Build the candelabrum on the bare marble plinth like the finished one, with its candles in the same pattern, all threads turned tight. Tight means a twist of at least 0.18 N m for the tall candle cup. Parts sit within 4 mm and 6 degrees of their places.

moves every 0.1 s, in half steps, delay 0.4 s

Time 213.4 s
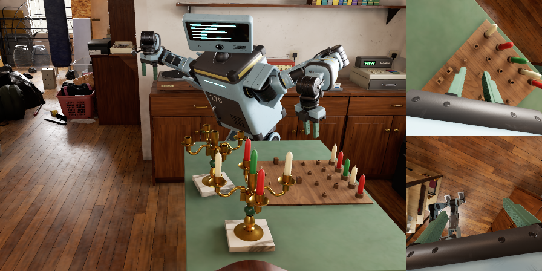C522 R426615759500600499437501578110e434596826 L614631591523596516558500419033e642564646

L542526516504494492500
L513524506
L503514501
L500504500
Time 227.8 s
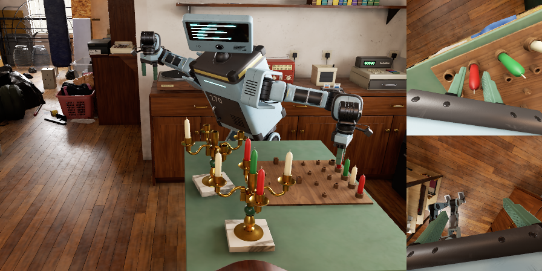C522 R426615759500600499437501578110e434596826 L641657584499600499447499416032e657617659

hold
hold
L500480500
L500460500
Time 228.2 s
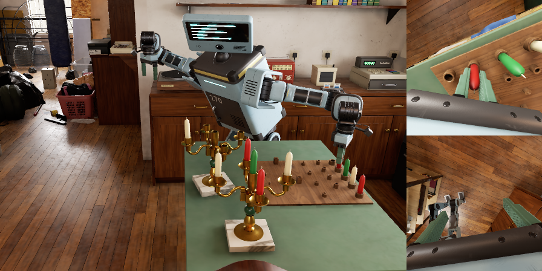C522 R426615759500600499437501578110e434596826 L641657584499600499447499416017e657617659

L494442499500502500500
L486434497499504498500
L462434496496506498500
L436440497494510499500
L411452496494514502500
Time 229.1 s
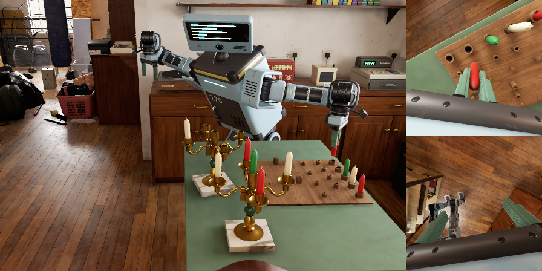C522 R426615759500600499437501578110e434596826 L630638584500600496441497419017e656612654

L390468496495518511500e475488440
L391468495497518509500e467482435
L392468497500518507500
L391468498501518504500
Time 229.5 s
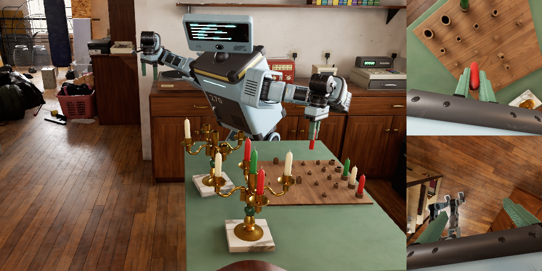C522 R426615759500600499437501578110e434596826 L607630583493599490431488428017e653612644

L391466498499518503500
L392468497498518501500
L392468497499518498500
L394470498499518496500
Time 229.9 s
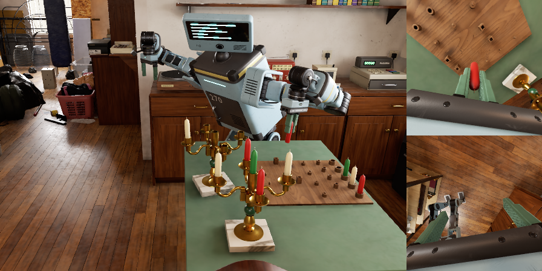C522 R426615759500600499437501578110e434596827 L583623582487599490423483439017e646609629

L394470498501516494500
L395468497500516493500
L395468497502518492500e397456453
L395468497501518490500e398444465
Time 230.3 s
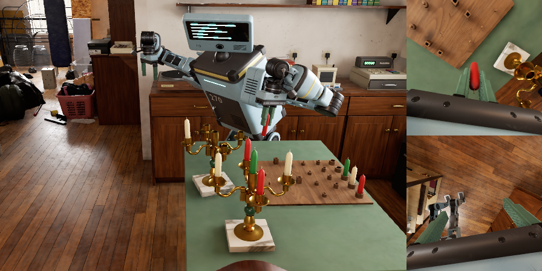C522 R426615759500600499437501578110e434596826 L559616581486599491415484450017e631604611

L397466496501518490500e401438477
L395468497501518490500e399432488
L400470497501518490500e403424502
L408476498499516491500e411430511
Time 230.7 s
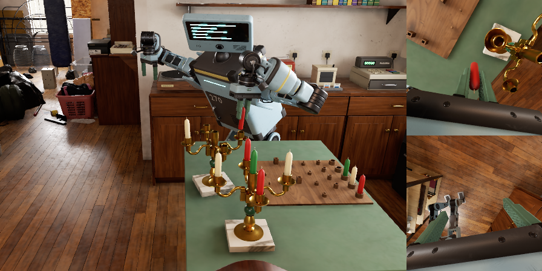C522 R426615759500600499437501578110e434596826 L536609581491599495408490461017e609596598

L422482499499512496500e428446514
L453502498499508498500e459468510
L482518498e491490504
L499516498
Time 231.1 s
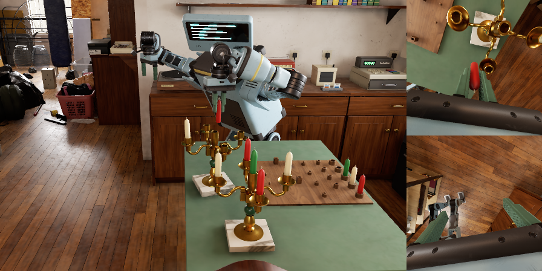C522 R426615759500600499437501578110e434596826 L514602580499600496403498474017e586581595

hold
hold
hold
L500504500
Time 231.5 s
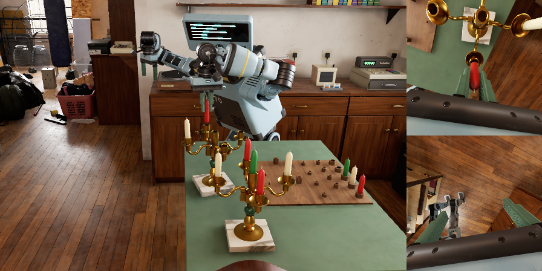C522 R426615759500600499437501578110e434596826 L505603580501600495402500479017e576573597

L500508500e504496502
L499512498e505492504
L499510498e504494502
L500512500e504500499
L500514500
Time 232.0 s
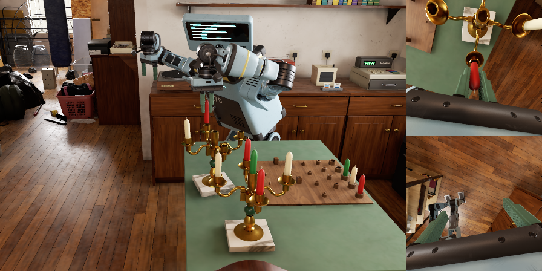C522 R426615759500600499437501578110e434596826 L505604580500600495402499479017e577574597

L501516497
L501518497
L501518497
L499514498
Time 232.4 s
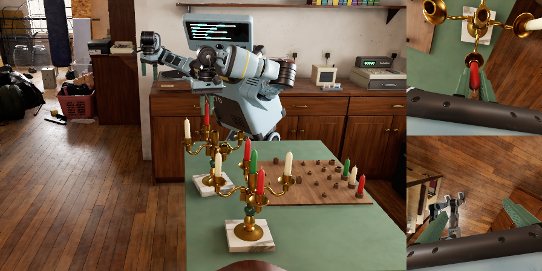C522 R426615759500600499437501578110e434596826 L505606580500600495402499479017e578573597

L500508500
hold
hold
L500500500503500501515
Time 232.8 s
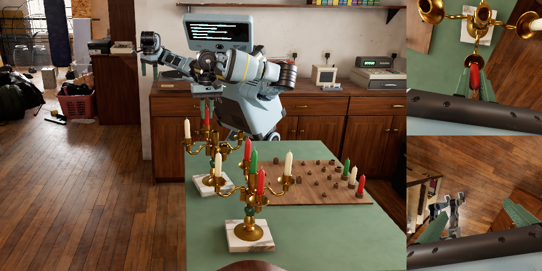C522 R426615759500600499437501578110e434596826 L505610579500600495402499479017e578574597

hold
L500500500500500500500
L500500500
hold
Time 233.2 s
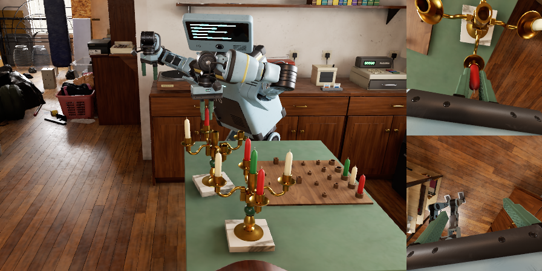C522 R426615759500600499437501578110e434596826 L505611579500600495402499479017e579574596

hold
L503490486
L506478470
L514466455499500503500
L524464446497496507500
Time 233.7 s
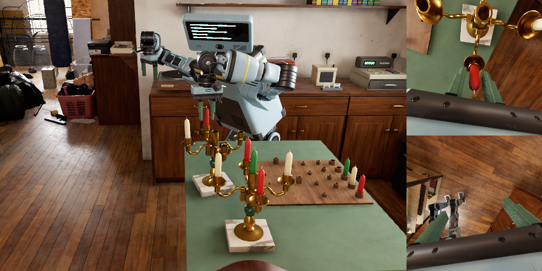C522 R426615759500600499437501578110e434596826 L505611579500600496402499479032e579574596

L549474451495490511500
L573492466492484513500
L591510481491480515500
L597522494491478515500
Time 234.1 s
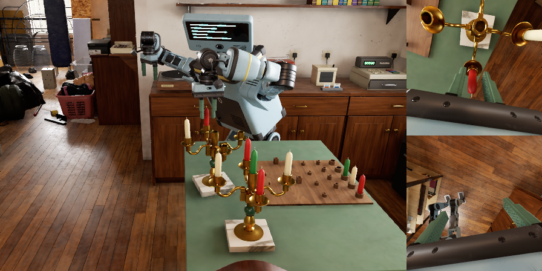C522 R426615759500600499437501578110e434596826 L507606574499600496402498479032e578573597

L600528499491476515500
L601528500491474515500
L601528500493474514500
L600526499493476512500
